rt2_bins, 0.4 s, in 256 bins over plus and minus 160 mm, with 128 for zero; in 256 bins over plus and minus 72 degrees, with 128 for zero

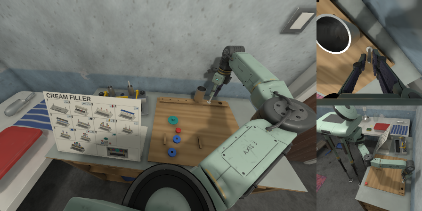R 820 -228 883, 0 0 -100, 76 -65 -1, 17. Base. Head 11 47. Camera 234 15 1341, 67 13 -73, 19 -98 0

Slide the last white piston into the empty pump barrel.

0 128 128 128 128 128 128 239 128 128 128 128 128
